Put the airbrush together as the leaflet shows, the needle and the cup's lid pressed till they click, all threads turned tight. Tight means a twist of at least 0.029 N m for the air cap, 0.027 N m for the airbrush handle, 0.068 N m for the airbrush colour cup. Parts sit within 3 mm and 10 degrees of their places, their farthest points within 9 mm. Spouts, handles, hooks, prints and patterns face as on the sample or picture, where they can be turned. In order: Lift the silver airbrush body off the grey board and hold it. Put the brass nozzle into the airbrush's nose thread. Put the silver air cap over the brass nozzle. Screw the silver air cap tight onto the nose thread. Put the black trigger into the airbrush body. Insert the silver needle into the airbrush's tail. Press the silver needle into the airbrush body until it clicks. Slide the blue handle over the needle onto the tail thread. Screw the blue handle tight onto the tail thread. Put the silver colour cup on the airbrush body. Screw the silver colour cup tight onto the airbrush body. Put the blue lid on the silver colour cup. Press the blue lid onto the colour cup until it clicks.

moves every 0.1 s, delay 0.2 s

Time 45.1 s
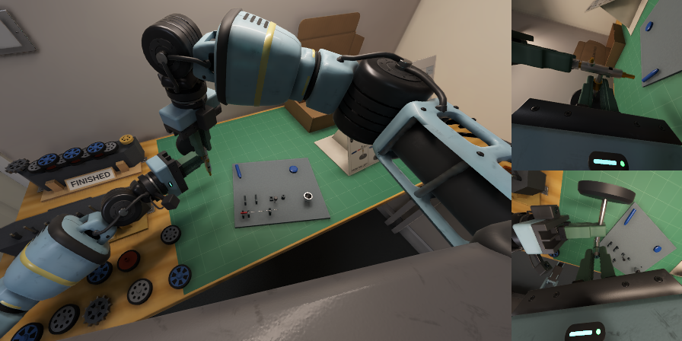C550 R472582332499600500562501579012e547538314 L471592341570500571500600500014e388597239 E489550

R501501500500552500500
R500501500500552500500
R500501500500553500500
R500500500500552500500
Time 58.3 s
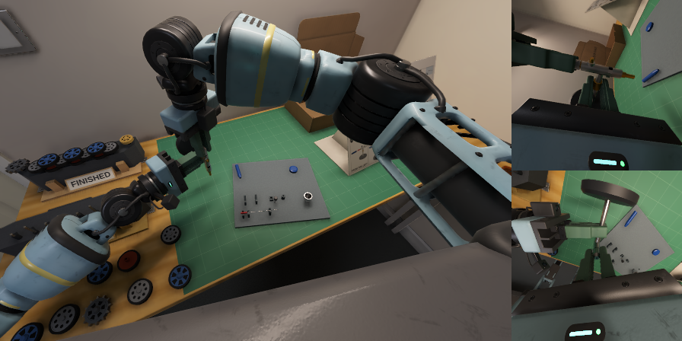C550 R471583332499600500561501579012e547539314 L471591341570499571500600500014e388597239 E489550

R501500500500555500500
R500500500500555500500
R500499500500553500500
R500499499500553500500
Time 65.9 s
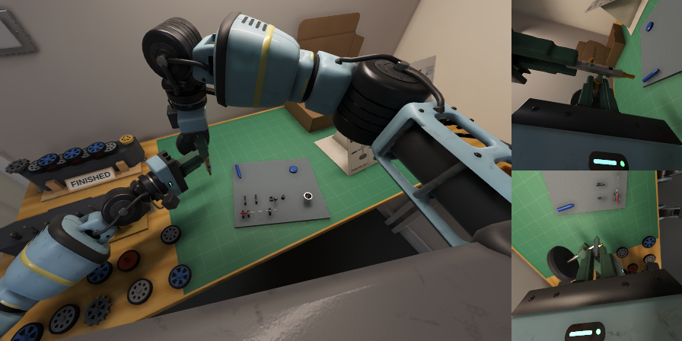C550 R472583332500600500514500401012e547539314 L471591341570500571500600501014e388597239 E489550

R501500499500554500500
R501499500500554500500
R500499500500554499500
R500500500500554499500
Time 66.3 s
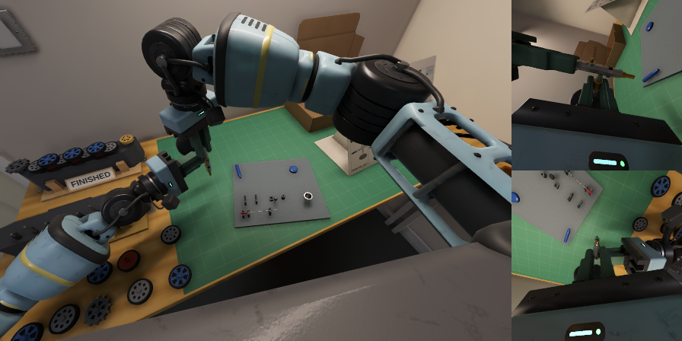C550 R472583332500600499437499422012e547539314 L471591341570499571500600501014e388597239 E489550

R500500500500554500500
R501500500500553500500
R501499500500554499500
R500499499500554499500
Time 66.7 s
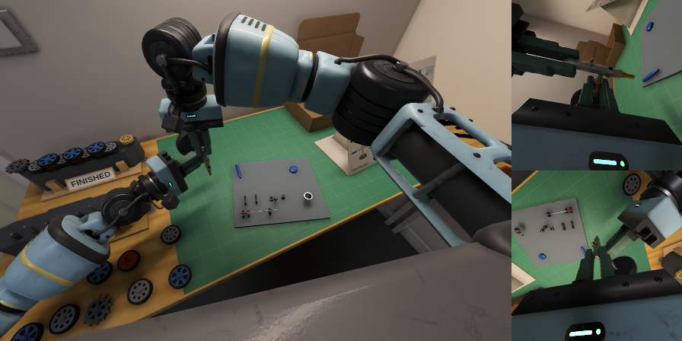C550 R471583332500600499400500493012e547539314 L471591341570499571500600500014e388597239 E489550

R500500499500555500500
R500500500500554500500e502496500
R501499500500552500500
R500499500500545500500
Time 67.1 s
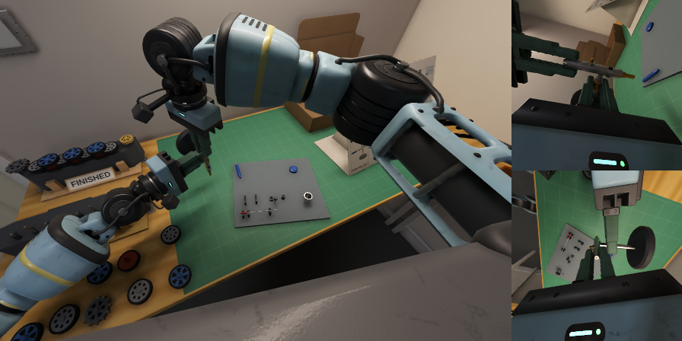C550 R472583332499600499434500575012e547538314 L471591341570500571500600500014e388597239 E489550

R501500500500533499507
R500500500500507500500
R500500499500480500500
R500500499500462500500
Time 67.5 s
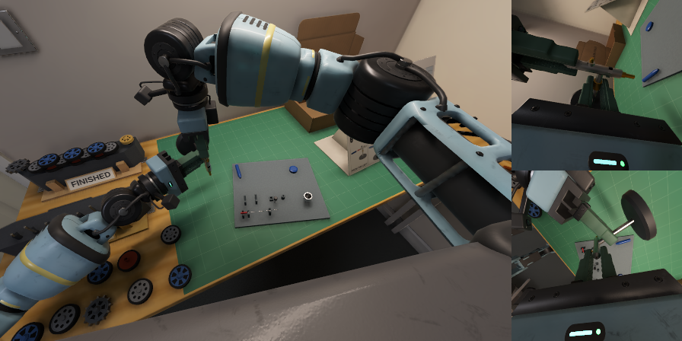C550 R472583332499600499485501599019e547538315 L471592341570499571500600500014e387597239 E489550

R500499499500452500500
R500499500500449500500
R500500500501449501500
R500500500501448501500
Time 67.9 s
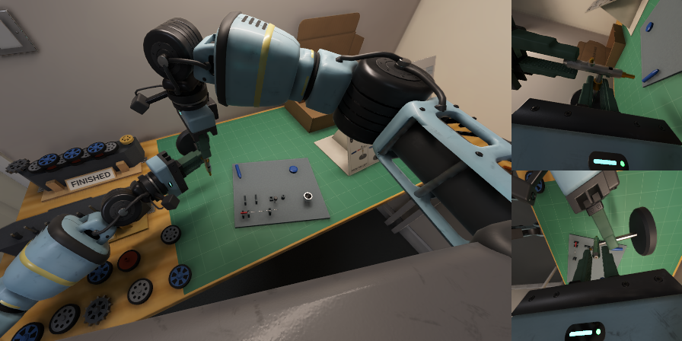C550 R472583332500600499439501580019e547538314 L471592341570499571500600500014e387597239 E489550

R500500499500449500500
R500500499500449500500
R500500500500448500500
R500500500500448500500
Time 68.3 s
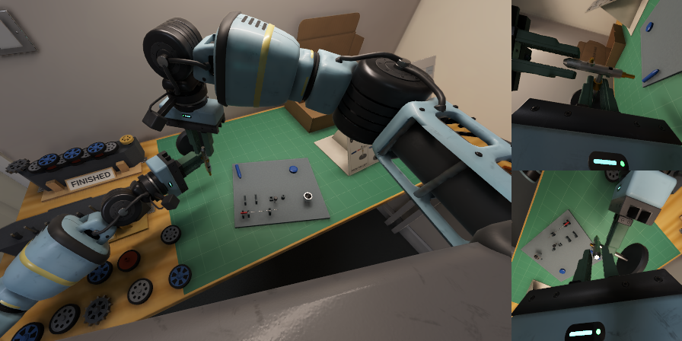C550 R472583332500600499401500514019e546538314 L471591341570499571500600500014e387597239 E489550

R500499499501450501500
R500499499501457501500
R501500500500467500500
R500500500500481500500
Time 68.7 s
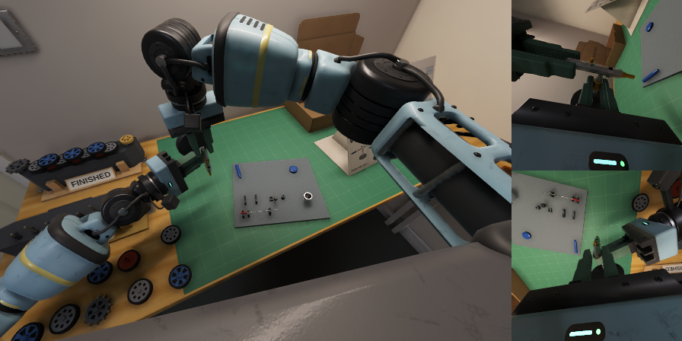C550 R472583332500600500420500441019e547538314 L471591341570499571500600500014e387597239 E489550

hold
hold
hold
R501500499500513500491
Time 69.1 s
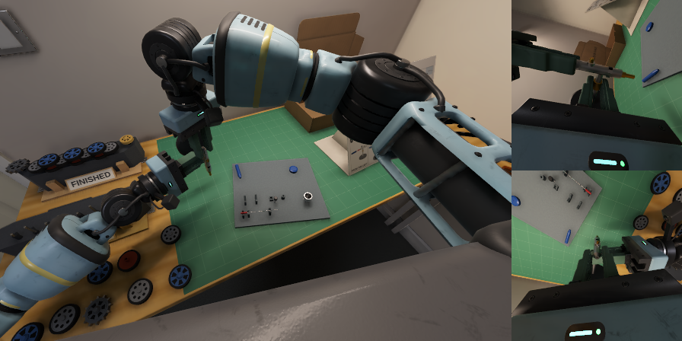C550 R471583332500600500442500418019e547538314 L471591341570499571500600500014e387597239 E489550

R500500499500526500500
R500500500500537500500
R500500500499544500500
R501500500499548500500
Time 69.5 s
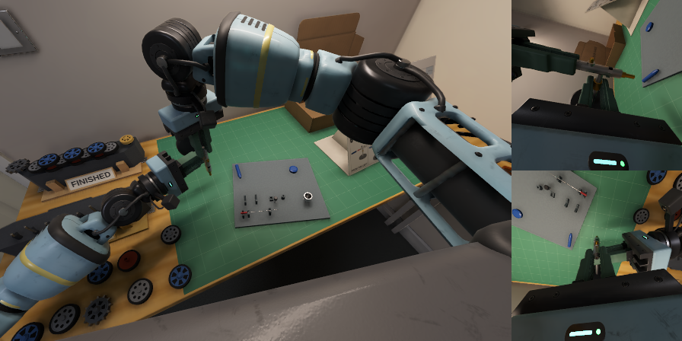C550 R472583332500600500427500431012e547538314 L471592341570499571500600500014e387597239 E489550

R501499500500549499500
R500499500500549499500
R500500500500549500500
R500501500500549500500
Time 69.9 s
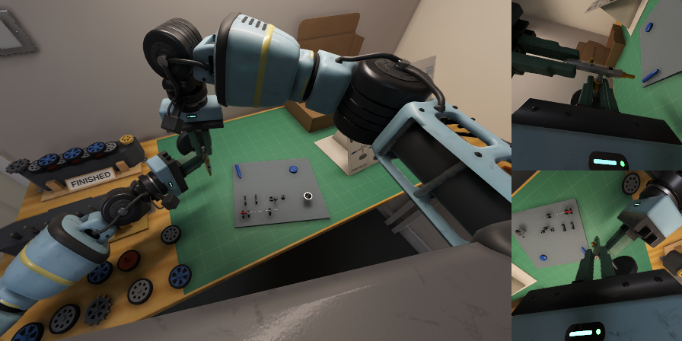C550 R472583332500600499400500494013e547538314 L472591341571499571500600500014e387597239 E489550

R500500499500549500500
R499500499500550500500
R499500499500548500500
R499500500500541500500
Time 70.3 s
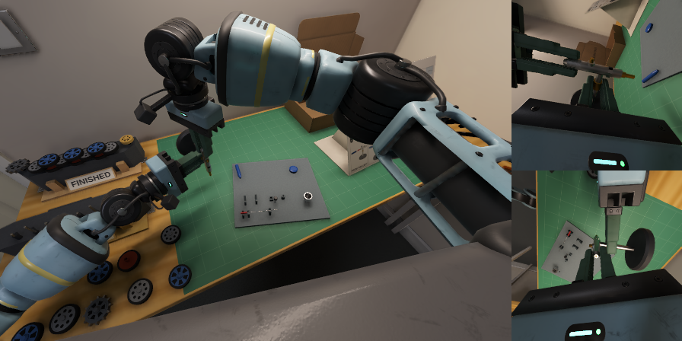C550 R472583332500600499422500562013e547538314 L471591341571499571501600500014e387596239 E489550

R499500500500532500500
R499500500500518500497
hold
R499500500
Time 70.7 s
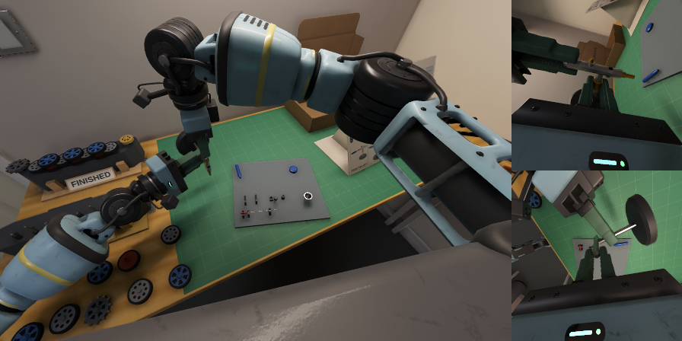C550 R472583332500600499475501597013e547538314 L471591341570499571501600500014e387596239 E489550

hold
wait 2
R499500500500487501507
R499500500501472501500
R500500499501460500500
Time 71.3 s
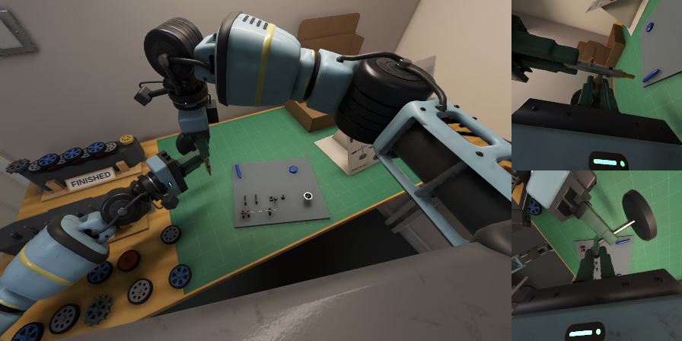C550 R472583332499600499475501597015e547538315 L471591341570499571501600500014e387597239 E489550

R500500499500452500500
R500500500500448500500
R500500500500448500500
R500500499500447500500
